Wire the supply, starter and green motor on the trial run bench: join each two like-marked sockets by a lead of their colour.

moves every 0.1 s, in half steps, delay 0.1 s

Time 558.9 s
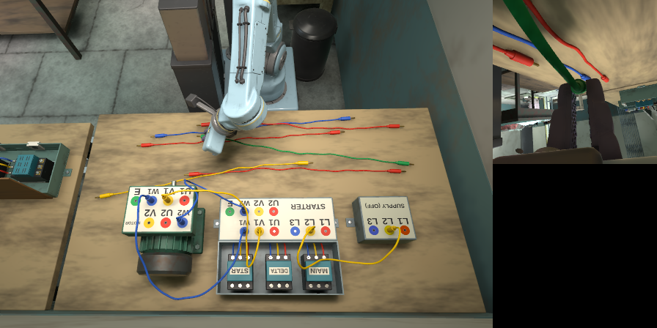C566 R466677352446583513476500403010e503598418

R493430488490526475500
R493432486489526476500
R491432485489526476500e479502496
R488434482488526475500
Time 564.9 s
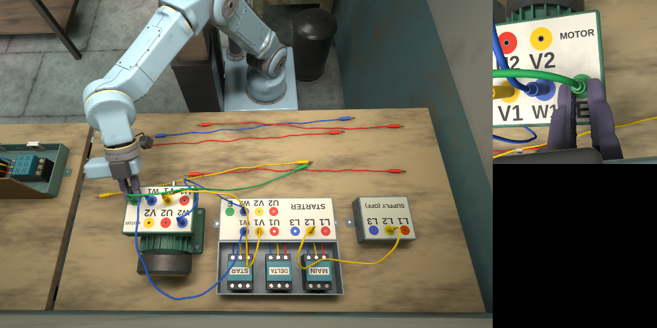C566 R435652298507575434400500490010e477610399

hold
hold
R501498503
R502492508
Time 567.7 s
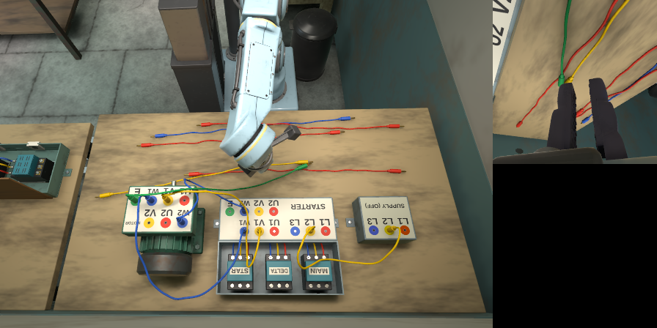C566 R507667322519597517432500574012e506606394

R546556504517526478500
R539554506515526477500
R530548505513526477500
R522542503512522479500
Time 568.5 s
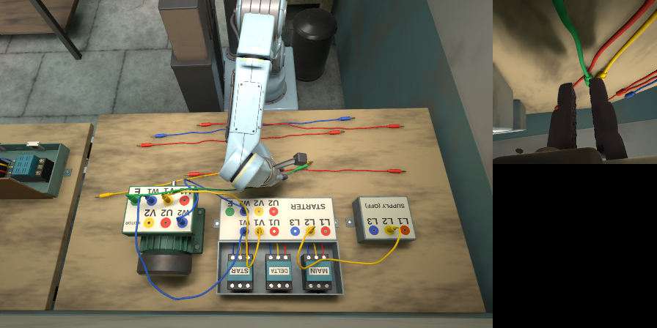C566 R520685323553582522461500592012e504611386

hold
R500500500498500499500
hold
hold
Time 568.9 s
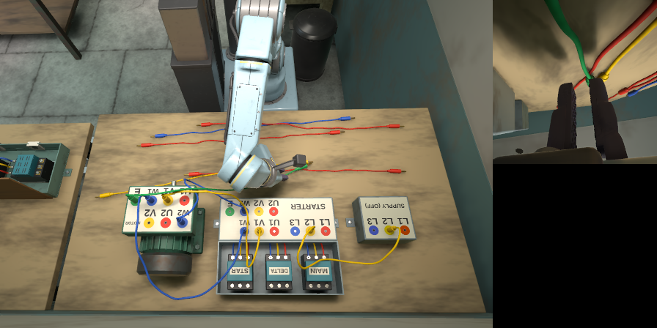C566 R520686323555581522462500592012e504611385

R498508503
R496518507
R496526507
R498526503
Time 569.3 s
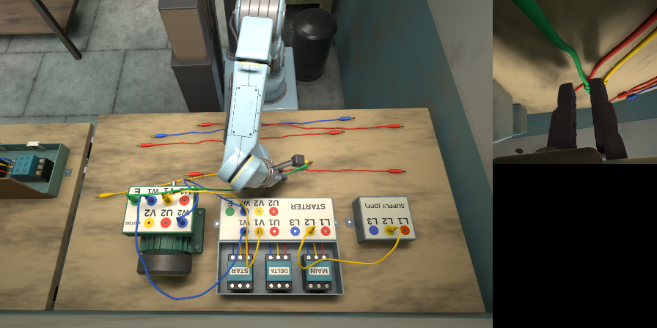C566 R519688324555581522462500592012e503611385

R501520503
R502514501
hold
R500506500
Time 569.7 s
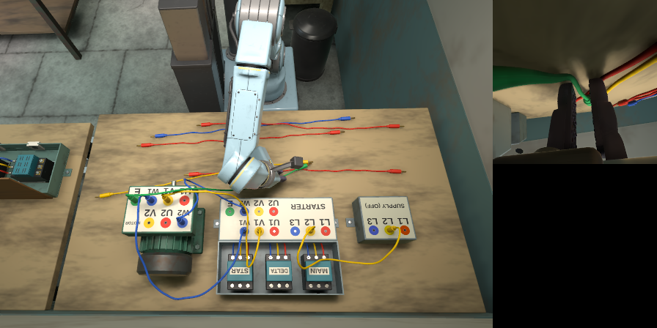C566 R519692324555581522462500592012e503612384

hold
hold
R500504500500500500488
hold
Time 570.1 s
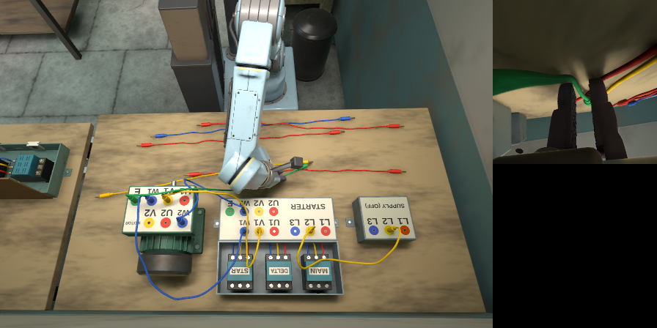C566 R519692325555581523462500592012e503612384

hold
hold
hold
hold
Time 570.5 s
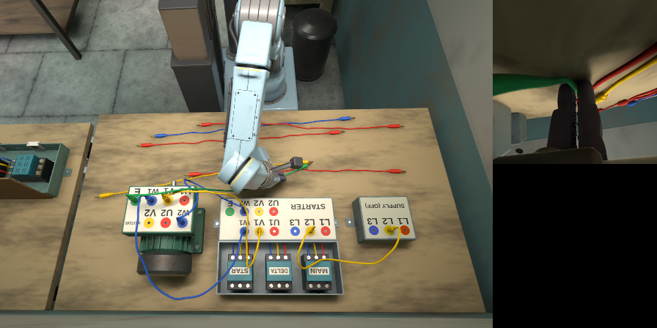C566 R519692325555581522462500593003e503612384

R501498498
R501490498501502498500
R502472497501504496500
R503460492503508492500e489496509
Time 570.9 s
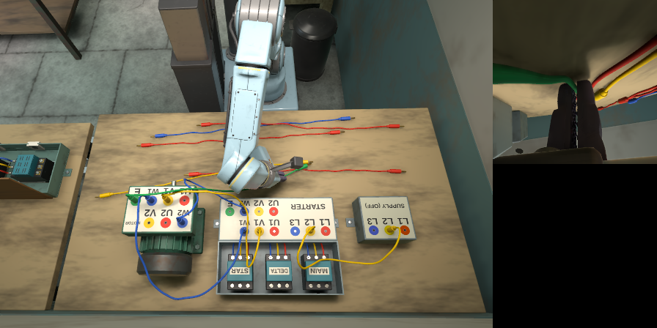C566 R519690324556580522463500593002e503612384

R505466484505510489500e486502500
R503478478504512486500
R498502474505512484500
R489524476505512484500
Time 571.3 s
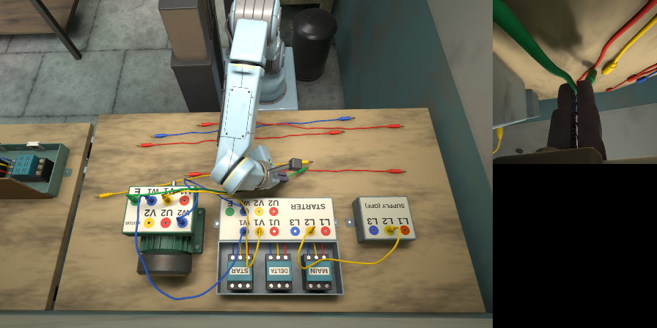C566 R520684321564574520470500595002e501612384

R485532483503512488500
R484528492501510491500
R488520497500506493500
R492512497
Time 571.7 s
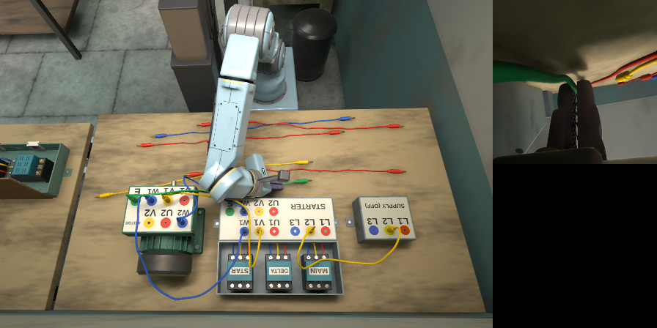C566 R517690317571568516478500598002e497616379

R497506498
hold
R499504497504498498500
hold
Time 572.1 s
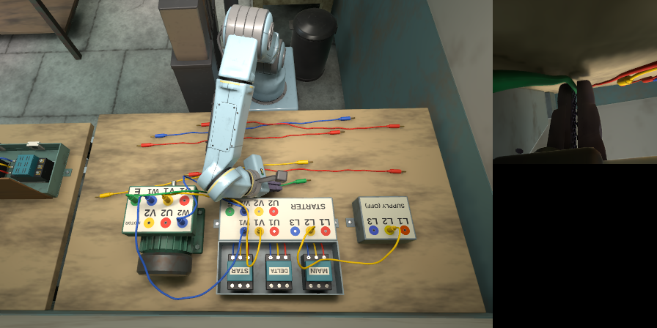C566 R516691317572568515479501598002e497617379

R499502497504498498518
hold
hold
hold
hold
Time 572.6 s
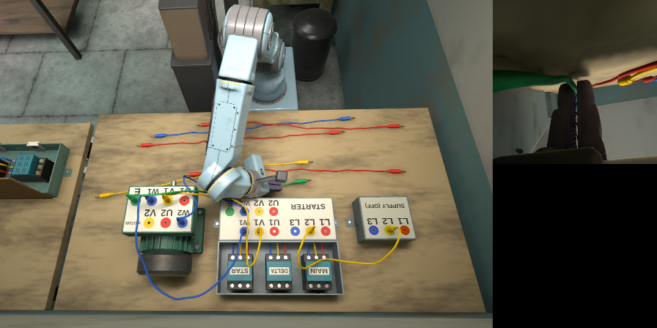C566 R516691317572568514480501598002e497617379

hold
hold
hold
hold
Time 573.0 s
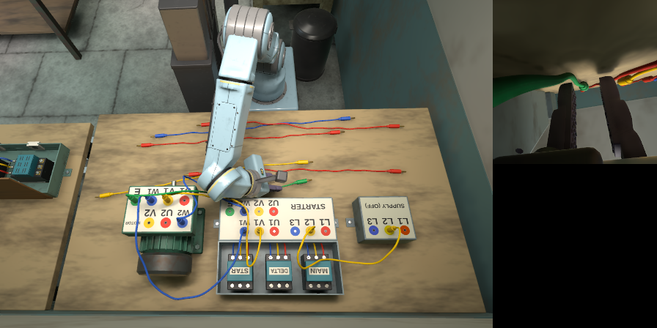C566 R516691317572568514480501598021e497617379

hold
R498502496
R494496494
R489488491
R482474488
R477464485
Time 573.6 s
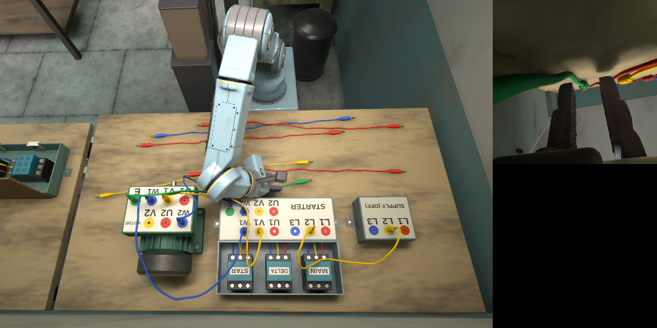C566 R516690317572568515480500598021e496617379

R475456484
R498506496501500498500
R499506494
R497506498
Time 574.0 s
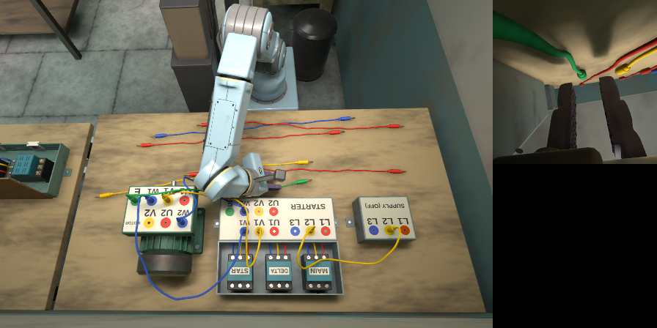C566 R516687317573567515479501598021e496617379

hold
hold
R500500500500500500500
R507500504
R511498509
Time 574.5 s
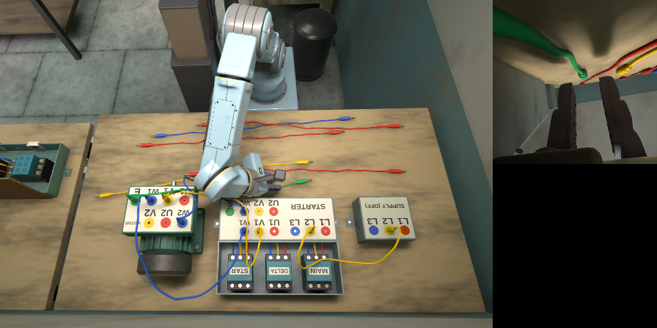C566 R516687317573567515479501598021e496616380

R512496510
hold
R502498501
hold
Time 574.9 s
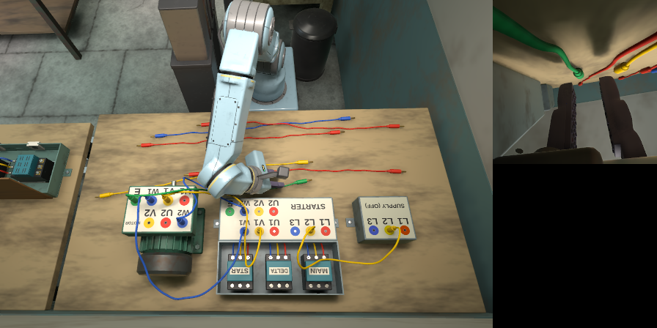C566 R518687318573567515479501598021e497615381

hold
R510496499500504500500
R521492497500510500500
R534486496500516500500
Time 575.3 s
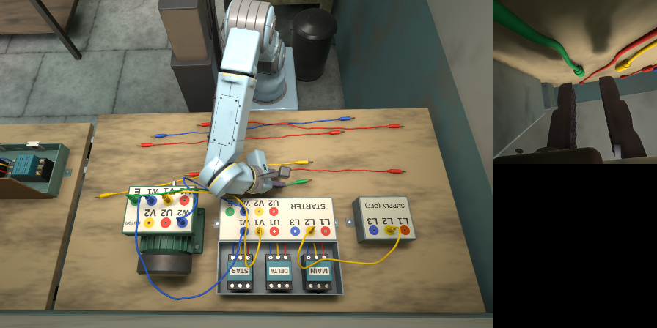C566 R519686318573567513482501598021e498615382

R538484494500518500500
R535484494500516500500
R525490495502512501500
R513494499
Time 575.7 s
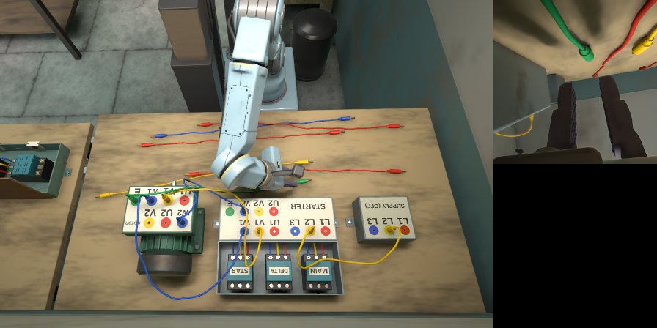C566 R527683317574567505494500600021e503612386

hold
R500500500
hold
R500502500
R506508502
R513516506
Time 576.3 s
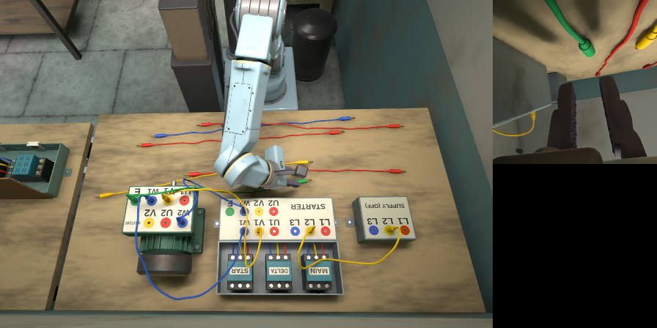C566 R528682317574567504495500600021e504611386

R519526508
R521530509500498500500
R516530505
R508524503
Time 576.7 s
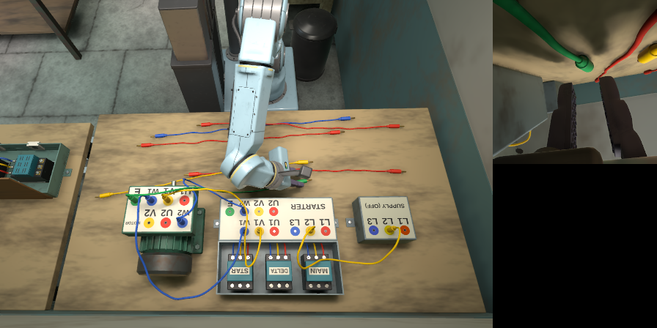C566 R531688319574567505494500600021e505611385

R502516501
R499510502
R498506499
hold
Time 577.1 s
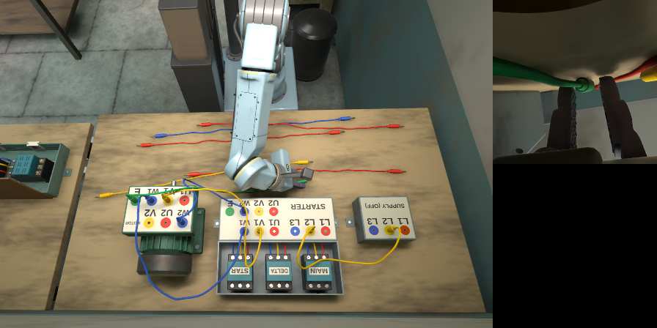C566 R532691319574567505494500600021e505612384

hold
R500502500500500500479
hold
hold
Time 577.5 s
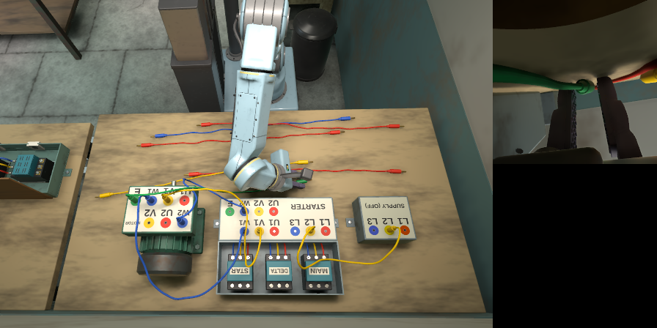C566 R532692319574567505494500600014e505612384

hold
hold
hold
hold
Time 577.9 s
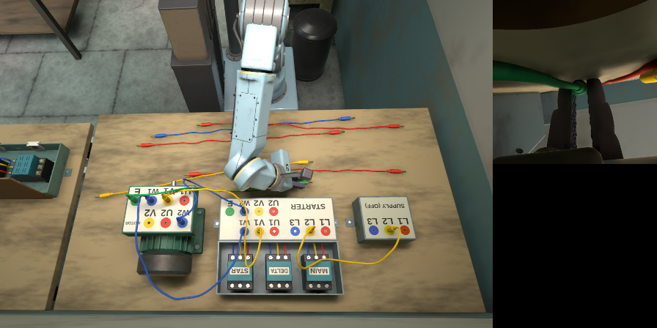C566 R532692319574567505494500600010e505612384

hold
R501496498498498503500
R500486500498496506500
R502468501498490513500
R502454501498484521500
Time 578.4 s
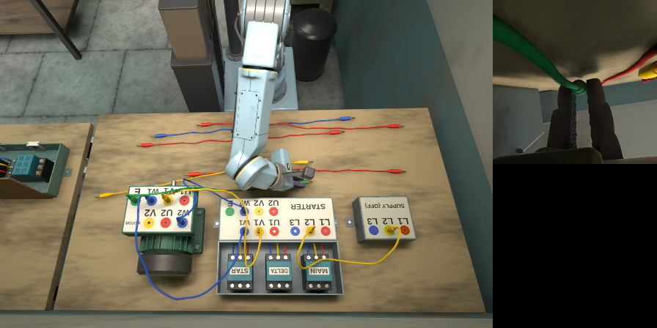C566 R532689319572569506492500600010e506612385

R502438501498480525500
R497430501494478527500
R497424498493478529500
R495422497493478529500
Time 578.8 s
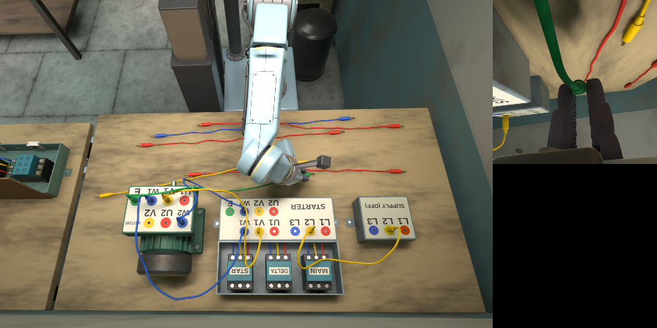C566 R532676319556582513476501597010e510609389

R492422495491476528500
R488424492490476527500
R483426489490478527500
R480428487488478526500
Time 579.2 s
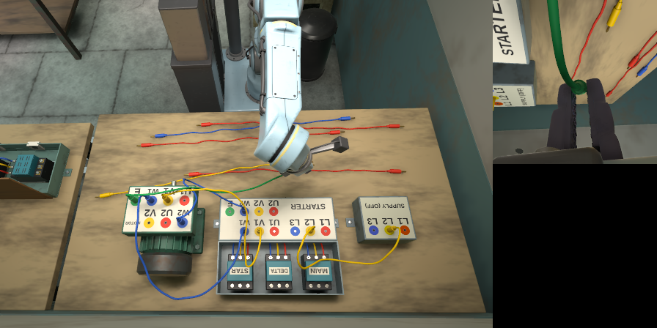C566 R530658318534593515459500591010e512608392

R474430481488476526500
R469434477486476524500
R463438473485478523500
R457444471485478523500
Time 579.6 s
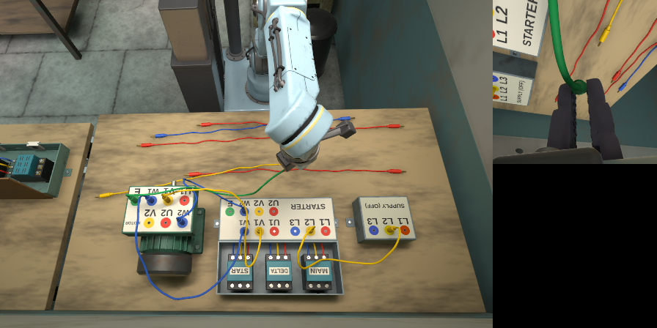C566 R524643314514599509444500583010e514609389

R448454466482478524500
R444464465480478523500
R439478462480476523500
R435494460480476520500e479500498
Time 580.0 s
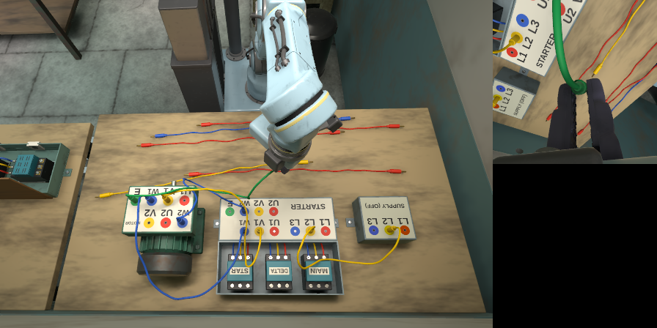C566 R512634306496600496431500572010e513612385

R434510462478478519500e476490515
R437524465478478519500
R440536468476478518500
R442546472475478517500
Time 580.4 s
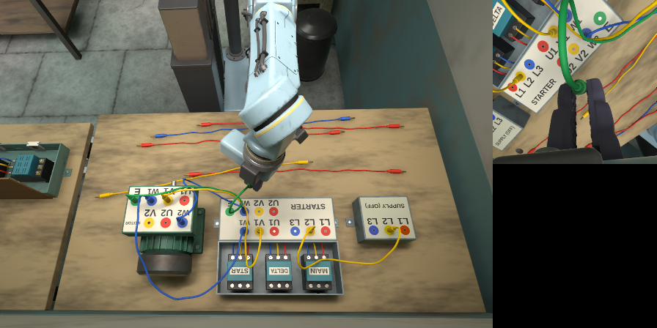C566 R498637298484596479419500558010e509610387

R448552480474478514500
R457562486474476514500
R469564496475478512500
R480568506473478511500
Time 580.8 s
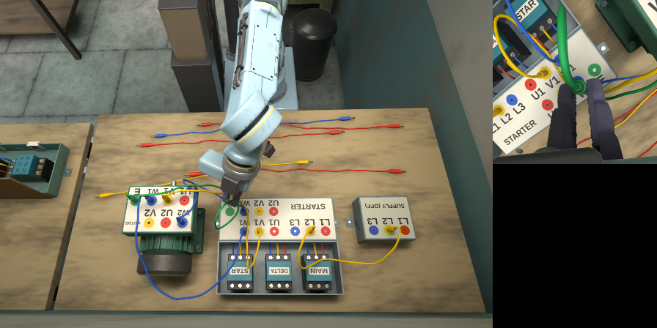C566 R487649294479588458410500543010e506606395

R490566512475478510500
R496566514476480508500
R501556513481486504500
R501548510486490503500
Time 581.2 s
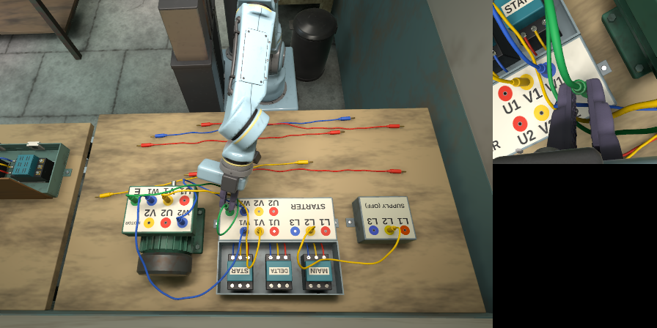C566 R485663296481577439404500529010e504602404

R500536507492494502500
R501526506
R501518503
hold
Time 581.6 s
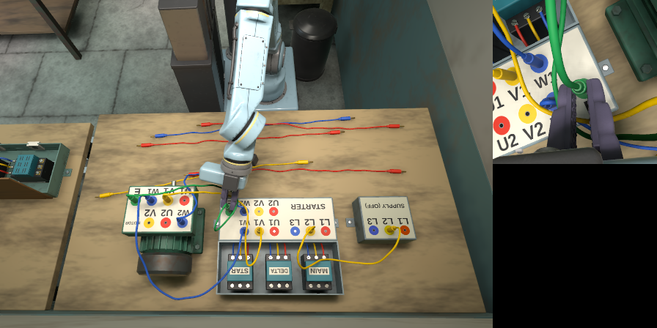C566 R485670297483574434403500526010e504602406

R503506499
hold
hold
R500500500
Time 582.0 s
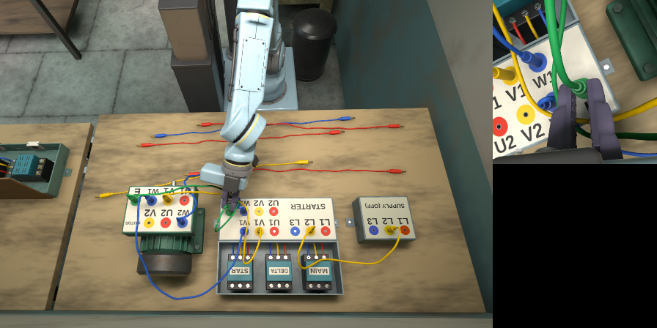C566 R485671297483574435403500526010e504602405

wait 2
R502502501
R502504501
R500506500
R500510500
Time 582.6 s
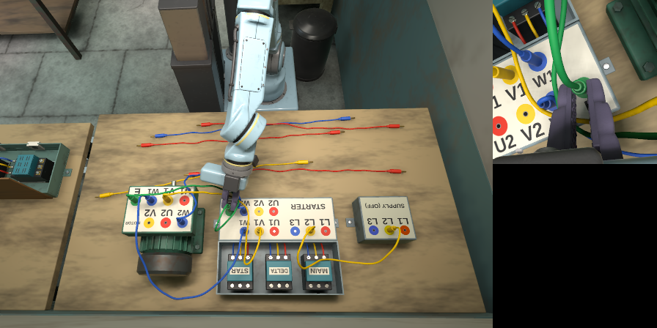C566 R485671297483574435403500526010e504602405

R500512500
R500510500
R500508500
R500506500
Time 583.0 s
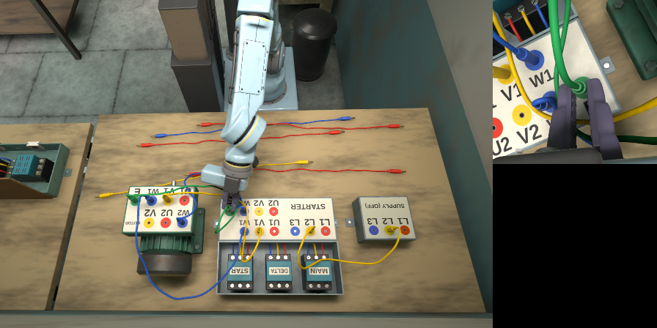C566 R485673297483574435403500526010e504602404

R500506500
hold
hold
R500508500
R500514500
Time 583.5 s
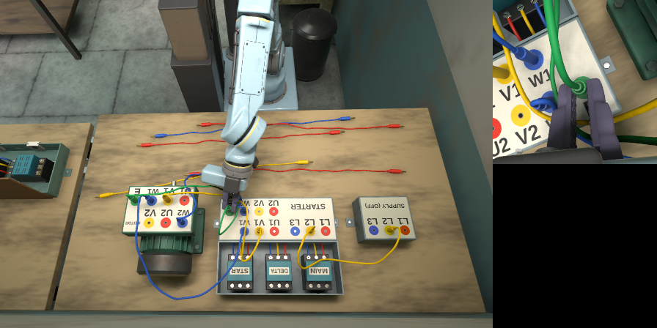C566 R485673297483573434403500526010e505602404

R500520500
R502524501
R500526500
R500522500
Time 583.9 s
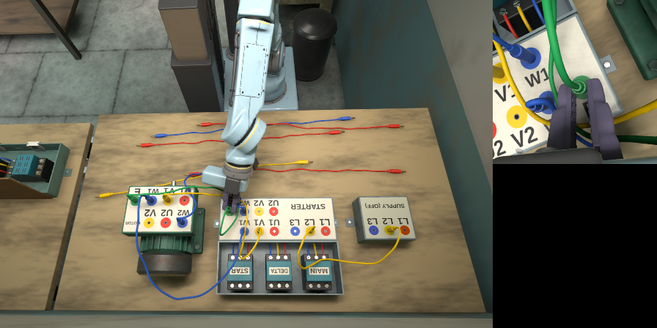C566 R485676297483573434403500526010e505602403

hold
R502522501506500499500
hold
hold
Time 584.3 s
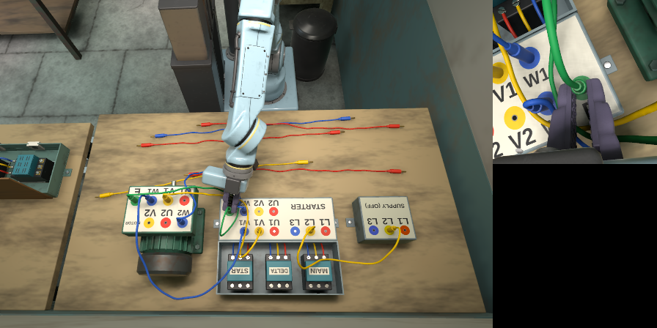C566 R485676297482572433403500525010e505602403

R500516500
R500510500
R500504500
R502498501
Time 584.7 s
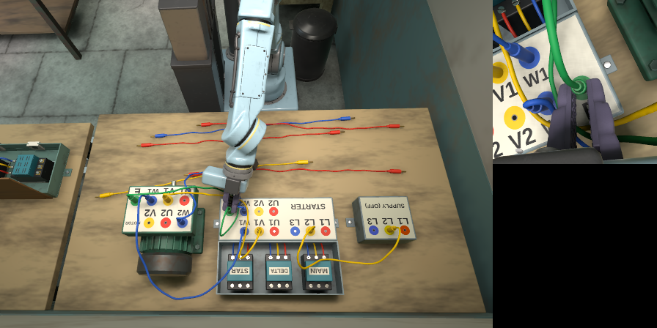C566 R485676297483573434403500525010e505603403

hold
hold
R502498501500500500510
R502498501500500500507
